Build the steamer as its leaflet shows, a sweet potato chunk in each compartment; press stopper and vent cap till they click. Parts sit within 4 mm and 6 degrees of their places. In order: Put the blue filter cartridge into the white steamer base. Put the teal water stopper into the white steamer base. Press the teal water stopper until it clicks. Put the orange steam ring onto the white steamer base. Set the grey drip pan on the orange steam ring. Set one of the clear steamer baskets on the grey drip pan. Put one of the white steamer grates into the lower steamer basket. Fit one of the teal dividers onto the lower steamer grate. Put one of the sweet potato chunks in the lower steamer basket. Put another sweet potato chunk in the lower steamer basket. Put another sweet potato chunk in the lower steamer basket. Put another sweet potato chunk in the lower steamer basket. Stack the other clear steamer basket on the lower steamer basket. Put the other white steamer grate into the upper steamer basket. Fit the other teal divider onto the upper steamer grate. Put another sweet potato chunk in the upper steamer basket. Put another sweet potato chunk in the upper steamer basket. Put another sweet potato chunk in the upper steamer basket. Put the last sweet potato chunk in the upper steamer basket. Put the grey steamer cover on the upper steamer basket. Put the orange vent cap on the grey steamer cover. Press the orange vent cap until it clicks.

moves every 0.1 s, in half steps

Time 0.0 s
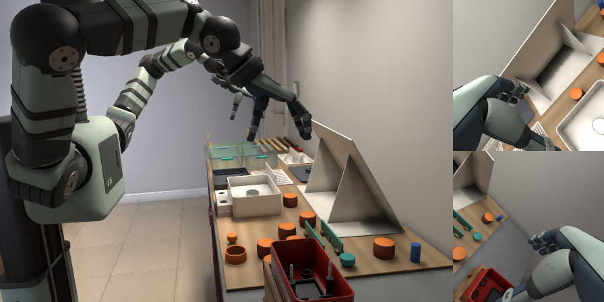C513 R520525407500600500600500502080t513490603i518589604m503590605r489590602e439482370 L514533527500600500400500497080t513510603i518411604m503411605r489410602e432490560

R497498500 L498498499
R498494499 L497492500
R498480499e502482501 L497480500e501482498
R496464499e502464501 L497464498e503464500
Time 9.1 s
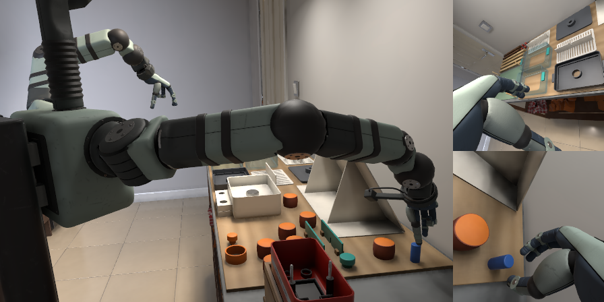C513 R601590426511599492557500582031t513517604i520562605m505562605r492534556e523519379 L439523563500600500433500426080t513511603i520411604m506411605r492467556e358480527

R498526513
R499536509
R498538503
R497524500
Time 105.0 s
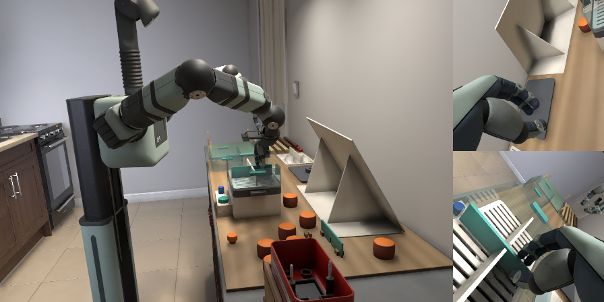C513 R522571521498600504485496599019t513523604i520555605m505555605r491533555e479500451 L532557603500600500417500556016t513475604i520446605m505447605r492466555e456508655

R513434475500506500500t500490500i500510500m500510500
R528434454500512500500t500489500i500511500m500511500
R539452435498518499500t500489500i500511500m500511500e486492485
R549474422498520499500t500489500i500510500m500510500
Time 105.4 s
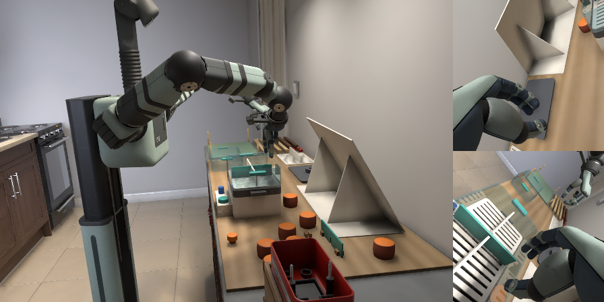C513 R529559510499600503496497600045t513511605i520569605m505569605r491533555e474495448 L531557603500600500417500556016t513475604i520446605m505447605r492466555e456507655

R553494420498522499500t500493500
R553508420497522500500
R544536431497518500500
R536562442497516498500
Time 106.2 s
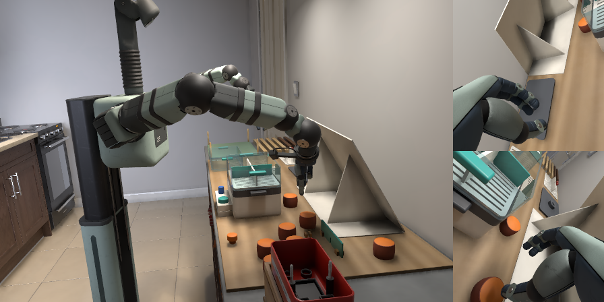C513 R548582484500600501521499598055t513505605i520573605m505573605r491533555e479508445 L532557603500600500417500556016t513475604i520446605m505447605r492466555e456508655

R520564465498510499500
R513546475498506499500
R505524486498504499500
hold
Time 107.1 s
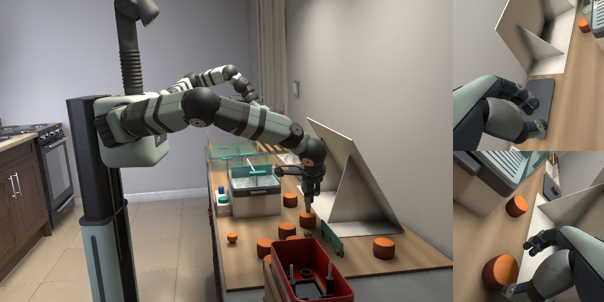C513 R551591479500600500525500597055t513505605i520573605m505573605r491533555e482515446 L532557603500600500417500556016t513475604i520446605m505447605r492466555e456508655

R495538497502498501500
R497544498
R498536499500500500500
R496520499
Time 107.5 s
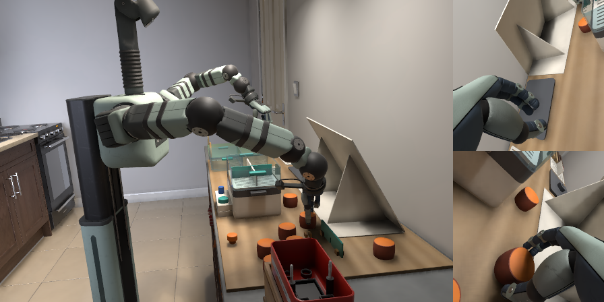C513 R551600479499600500524500597055t513505605i520573605m505573605r491533555e483521447 L532557603500600500417500556016t513475604i520446605m505447605r492466555e456508655

hold
R497498500
hold
hold
hold
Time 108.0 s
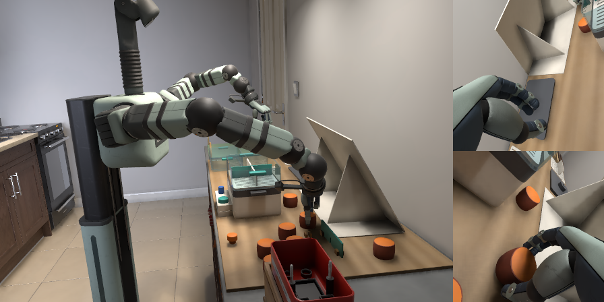C513 R551600479499600500524500597055t513505605i520573605m505573605r491533555e483521447 L532557603500600500417500556016t513475604i520446605m505447605r492466555e456508655

hold
hold
R497498500
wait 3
Rt500504500i500497500m500497500
Rt500506500i500495500m500495500
Rm500495500
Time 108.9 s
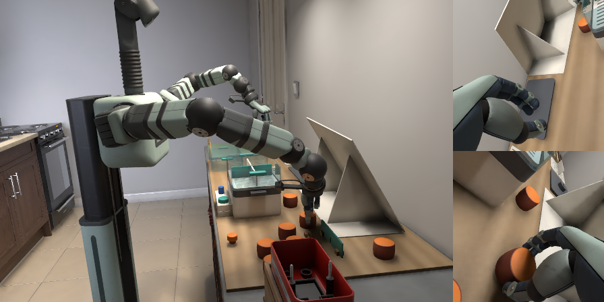C513 R551600479499600500524500597048t513509605i520570605m505570605r491533555e483521447 L532557603500600500417500556016t513475604i520446605m505447605r492466555e456508655

Rt500505500i500495500m500495500
Rt500504500i500495500m500495500
Rt500501500i500499500m501500500
Rt500505500i500498500m500499500r500500499
Rt501510499i499497500m500497500r500500498
Rt501512498i499495499m500495499r500500497
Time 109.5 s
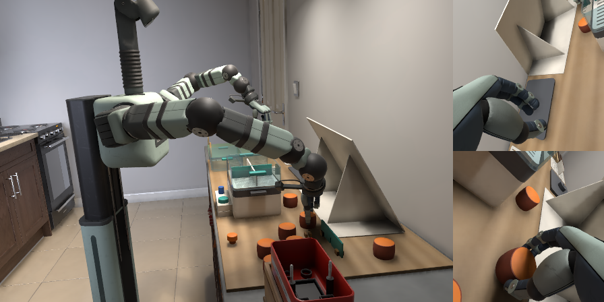C513 R551600479499600500524500597043t513512605i520568606m505567605r491533554e483521447 L531557603500600500417500556016t513475604i520446605m505447605r492466555e456508655

Rt501512498i499493499m500494499
Rm500493498r500500498
Rm500493499r500500498
Rr500500498
R496484499
R496456499t500512499m500494499r500501498
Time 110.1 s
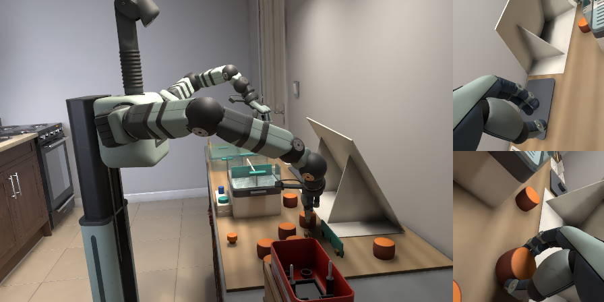C513 R551599479499600500524500597042t513512604i520567605m505566605r491534550e483520447 L532557603500600500417500556016t513475604i520446605m505447605r492466555e456508655

R495428507
R488412516e488456496
R483404527r500501498e483450496
R479404536
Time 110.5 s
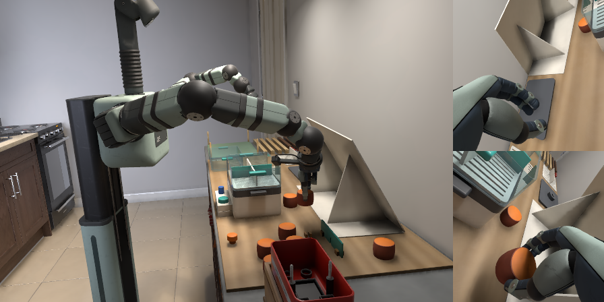C513 R549581483500600500525500597042t513512605i520567605m505566605r491535548e479509445 L531557603500600500417500556016t513475604i520446605m505447605r492466555e456507655

R477406540
R477406540
R475408541
R475412546501500498500
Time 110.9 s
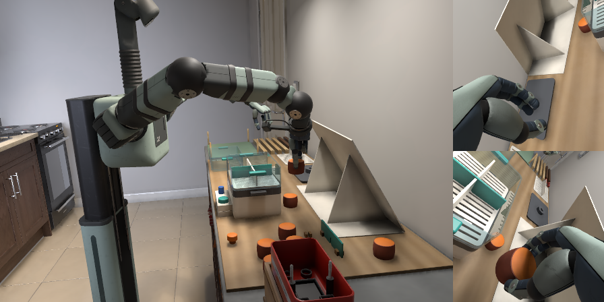C513 R544560492500600500525500597042t513512605i520567605m505566605r491535547e474497446 L531557603500600500417500556016t513475604i520446605m505447605r492466555e456507655

R468428556
R460452573
R455476583
R452492588e503494512
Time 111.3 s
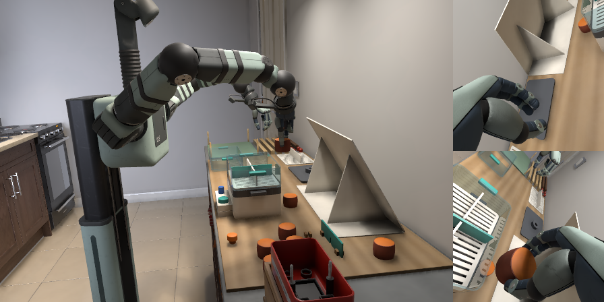C513 R536550507500600500525500597042t513512605i520567605m505566605r491535547e471490448 L531557603500600500417500556016t513475604i520446605m505447605r492466555e456507655

R452498588501500498500e510500514
R452502588
R453514582
R459536571
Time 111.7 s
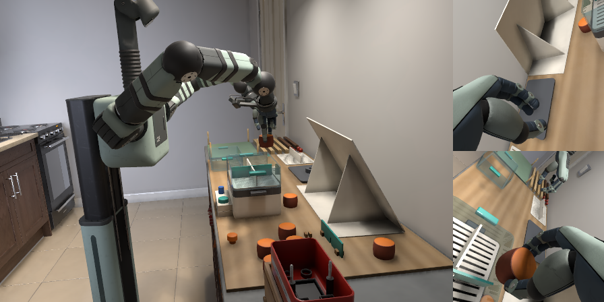C513 R526551527501600500525500597042t513512605i520567605m505566605r491535547e473489452 L531557603500600500417500556016t513475604i520446605m505447605r492466555e456507655

R470552552501500498500
R484554523
R493542503500500500500
hold
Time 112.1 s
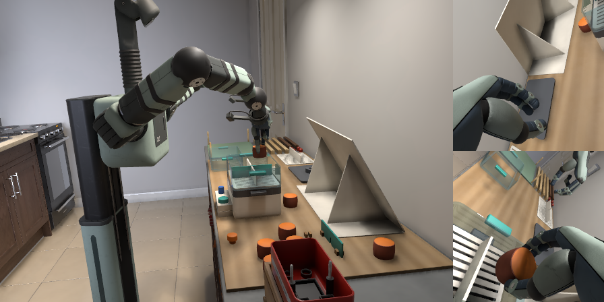C513 R522562534502600500525500597042t513512605i520567605m505566605r491535547e477493455 L532557603500600500417500556016t513475604i520446605m505447605r492466555e456507655

R497502498
hold
hold
R496514499498500499500
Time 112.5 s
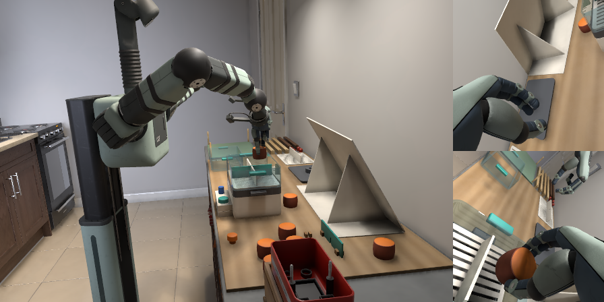C513 R522563534502600500525500597042t513512605i520567605m505566605r491535547e477493455 L531557603500600500417500556016t513475604i520446605m505447605r492466555e456507655

R494528501497502498500
R496534499
R497536498
R497536498e514526500
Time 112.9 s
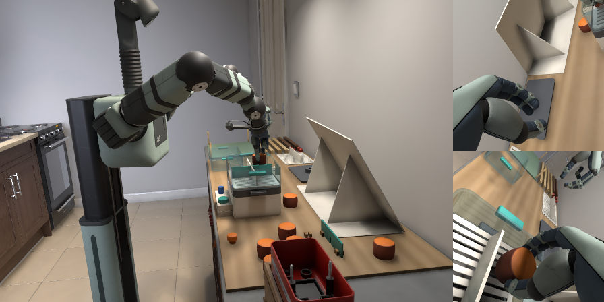C513 R521570534502600498526501597042t513512605i520567605m505566605r491535547e479496456 L532557603500600500417500556016t513475604i520446605m505447605r492466555e456507655

R497530498
R497518498
hold
hold
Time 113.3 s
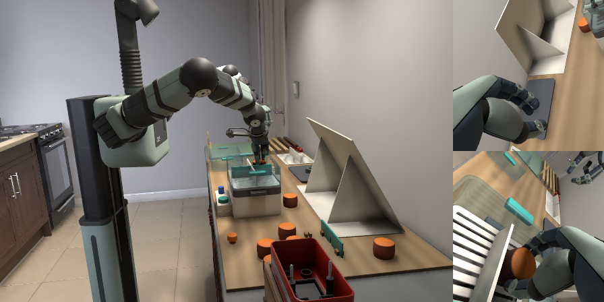C513 R521575534502600498526501597042t513512605i520567605m505566605r491535547e481499455 L532557603500600500417500556016t513475604i520446605m505447605r492466555e456507655

hold
hold
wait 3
R500496497498500499500
R500496497498498499500
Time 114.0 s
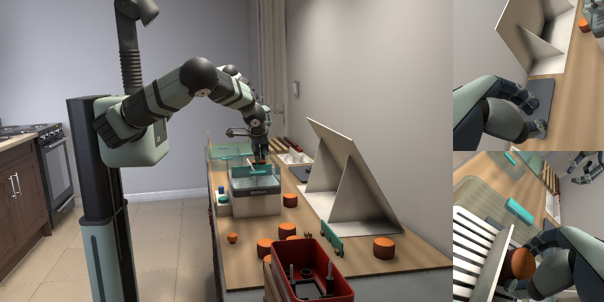C513 R521574534503600498526502597042t513512605i520567605m505566605r491535547e481498456 L532557603500600500417500556016t513475604i520446605m505447605r492466555e456507655

hold
R497500498
hold
hold
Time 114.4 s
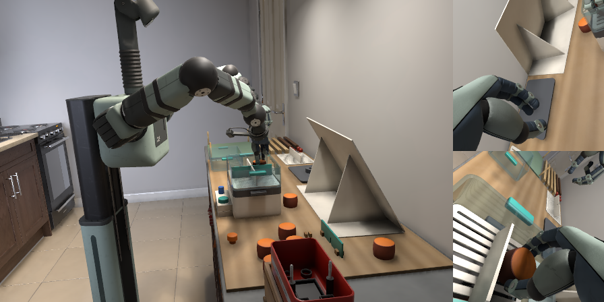C513 R521574534503600497525502597042t513512605i520567605m505566605r491535547e481498456 L532557603500600500417500556016t513475604i520446605m505447605r492466555e456507655

hold
Rt501506499i500497500m500497499
Rt501500500i500500501m500499500
Rt500499500i500501500m500501500
hold
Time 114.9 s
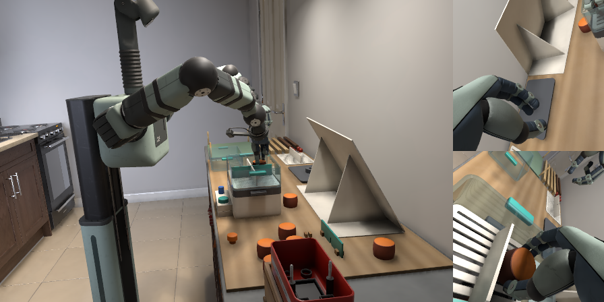C513 R521574534503600497525502597045t513510605i520568606m505567605r491535547e481498456 L532557603500600500417500556016t513475604i520446605m505447605r492466555e456507655

Rt499500500i500501499m500501500
Rt500499500i500502500m500502500
Rt500498500i500503500m500503500
Ri500502500m500502500
R500484497r500499502
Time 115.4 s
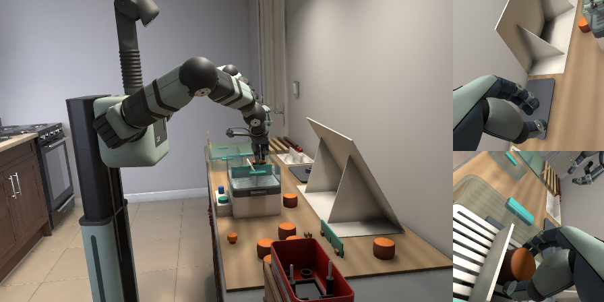C513 R521574534503600497525502597049t513509605i520571605m505570605r491535547e481498456 L531557603500600500417500556016t513475604i520446605m505447605r492466555e456507655

R500458497r500499504
R506442492500492500500i500499500r500499506
R517442483499480502500
R530456475502470501500r500500504
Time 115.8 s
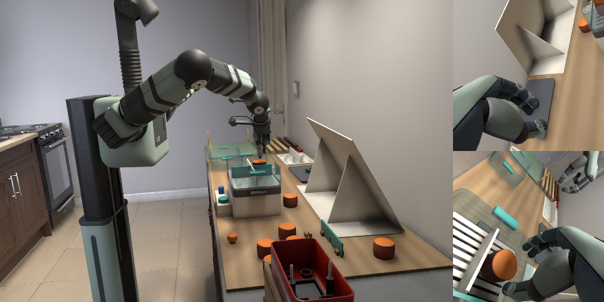C513 R523564532503600497518502598049t513508605i520570605m505570605r491534553e478493456 L531557603500600500417500556016t513475604i520446605m505447605r492466555e456507655

R536476474502466501500
R537490472502466501500
R535496471500466503500r500500501
R534500473502466501500
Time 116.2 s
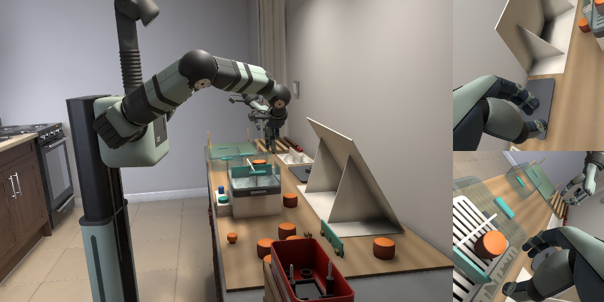C513 R532560527501600499491501600049t513508605i520570605m505570605r491534555e481494461 L532557603500600500417500556016t513475604i520446605m505447605r492466555e456507655

R536504474500466500500
R539508474500466500500
R541516473502466501500
R536536477502472501500
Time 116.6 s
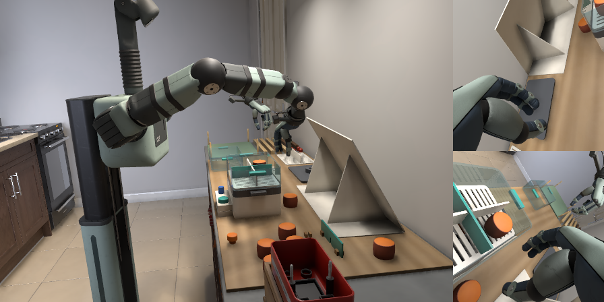C513 R542562521500600500465500594049t513508605i520570605m505570605r491534555e487500472 L531557603500600500417500556016t513475604i520446605m505447605r492466555e456507655

R523568485500482500500
R504590491500490500500
R489596495
R485584497
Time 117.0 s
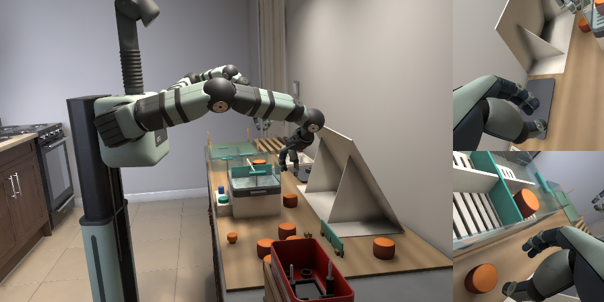C513 R544580520500600500456499590049t513508605i520570605m505570605r491534555e491512476 L532557603500600500417500556016t513475604i520446605m505447605r492466555e456507655

R488566496
R493542500
R496518499
hold
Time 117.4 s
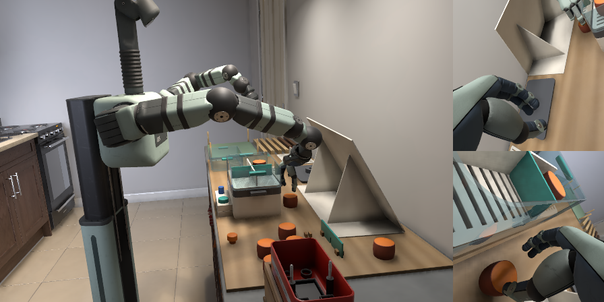C513 R543591520500600500456500590049t513508605i520570605m505570605r491534555e492517476 L532557603500600500417500556016t513475604i520446605m505447605r492466555e456507655

hold
hold
hold
R502508494498500499500t500498500i500502500m500502500
R504518491t500497500i500504500m500504500
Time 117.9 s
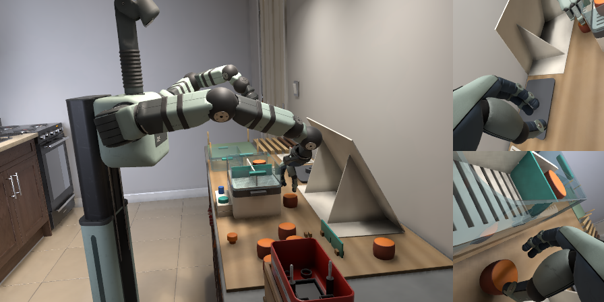C513 R544591519500600500457500590050t513508605i520570605m505570605r491534555e492518476 L531557603500600500417500556016t513475604i520446605m505447605r492466555e456507655

R504524491497500500500
R503526490
R500528493
R498528496
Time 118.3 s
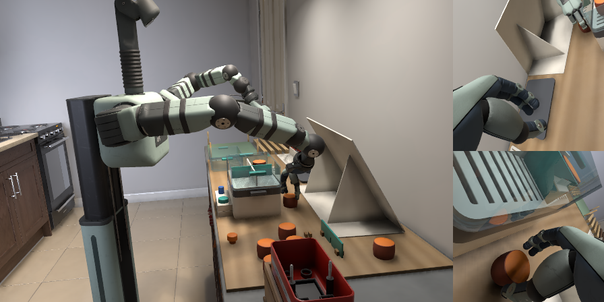C513 R545597517500600499456501590055t513506605i520574605m505574605r491534555e493523478 L532557603500600500417500556016t513475604i520446605m505447605r492466555e456507655

R496516499
R496504499
hold
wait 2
Rt500501500i500498500m500498500
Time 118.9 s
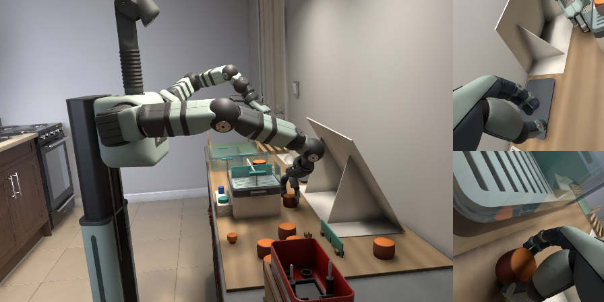C513 R545600518500600499456501590055t513506605i520574605m505574605r491534555e493525478 L532557603500600500417500556016t513475604i520446605m505447605r492466555e456507655

Rt500504500i500495500m500495500
R497498498t500508500i500495500m500495500
Rt500504500i500495500m500495500
Rt500504500i500495500m500495500
